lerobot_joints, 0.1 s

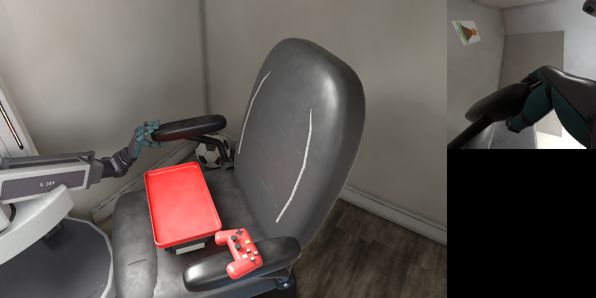R joints -92 61 30 -148 -86 140, 158 584 656, 71 69 12, -9 -9 99, 80, tips 15 0 122, 22 95 122, 4 95 123, -12 96 119, -28 95 102. Torso joints 261. Camera 935 -46 1345, -47 63 -62, 80 60 -1
{"j1.pos": -91.7, "j2.pos": 60.7, "j3.pos": 29.8, "j4.pos": -147.6, "j5.pos": -85.5, "j6.pos": 139.8, "grip.pos": 86, "thumb_x.pos": 14.9, "thumb_y.pos": -0.3, "thumb_z.pos": 122.1, "index_x.pos": 21.5, "index_y.pos": 94.8, "index_z.pos": 121.6, "middle_x.pos": 3.9, "middle_y.pos": 95.0, "middle_z.pos": 122.7, "ring_x.pos": -12.3, "ring_y.pos": 95.7, "ring_z.pos": 119.2, "little_x.pos": -27.7, "little_y.pos": 95.0, "little_z.pos": 101.9, "t1.pos": 261.2}

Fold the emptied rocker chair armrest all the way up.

{"j1.pos": -90.7, "j2.pos": 60.4, "j3.pos": 33.1, "j4.pos": -149.4, "j5.pos": -84.4, "j6.pos": 142.8, "grip.pos": 74, "thumb_x.pos": 14.9, "thumb_y.pos": 6.7, "thumb_z.pos": 122.1, "index_x.pos": 20.5, "index_y.pos": 87.8, "index_z.pos": 122.6, "middle_x.pos": 3.9, "middle_y.pos": 88.0, "middle_z.pos": 122.7, "ring_x.pos": -12.3, "ring_y.pos": 87.7, "ring_z.pos": 119.2, "little_x.pos": -27.7, "little_y.pos": 90.0, "little_z.pos": 103.8, "t1.pos": 261.2}
